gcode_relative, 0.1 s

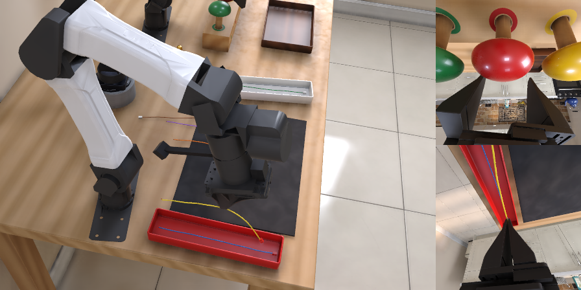R 271 -370 104, 28 -5 -96, 21 98 1, 2. L 305 307 106, 62 -5 -78, 27 95 15, 75. Camera 248 -843 794, 1 66 -75, 100 5 5

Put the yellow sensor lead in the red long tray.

T1 G91 G1 X1.2 Y-4.6 Z-2.8 A-0.1 B0.1 C1.5 S2.4
